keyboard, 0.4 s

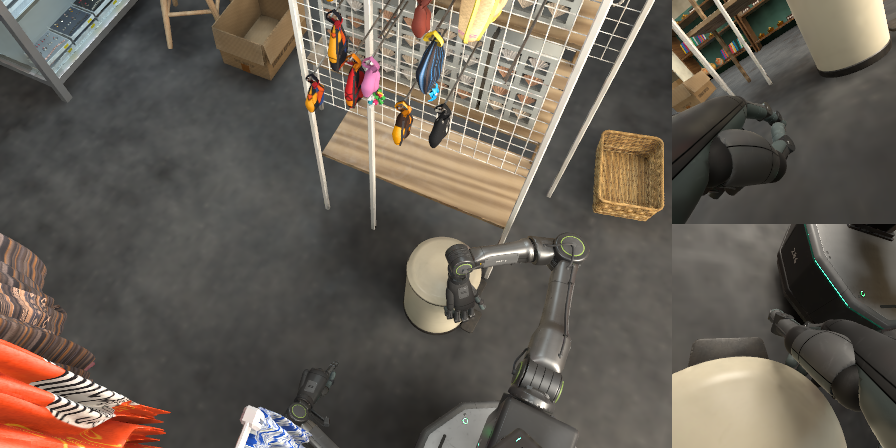R 272 1853 657, -17 93 32, 29 35 -89, 0, tips 77 114 95, 28 95 125, 6 98 132, -16 92 125, -37 80 108. L -177 2093 429, 18 96 22, -29 27 -92, 0, tips 39 -93 113, 34 -130 144, 6 -48 76, -11 -45 70, -26 -45 65. Camera 2194, -6 89 45, 100 7 0

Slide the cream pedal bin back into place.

R> a19 r74 s12 e9 middle 0 2 0 ring 0 1 1 little -1 1 0 L> s1
